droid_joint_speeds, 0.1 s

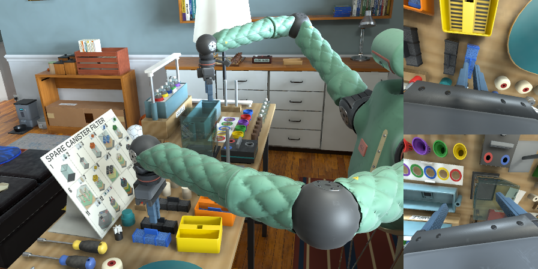R joints -16 120 26 111 -61 85 -149, 641 -476 247, 0 0 -100, 0 100 0, 110. L joints 105 37 -102 90 -78 87 -148, 860 164 90, -1 0 -100, 33 94 0, 13. Torso joints 594. Base. Camera 755 1066 717, -4 -92 -39, -100 7 -5

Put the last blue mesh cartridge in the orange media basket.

[0.00, 0.00, 0.00, 0.00, 0.00, 0.00, 0.00, 0.00, 0.00, 0.01, 0.00, 0.01, -0.01, -0.01, 0.00, 0.89, 0.000, 0.000, 0.000, 0.00]
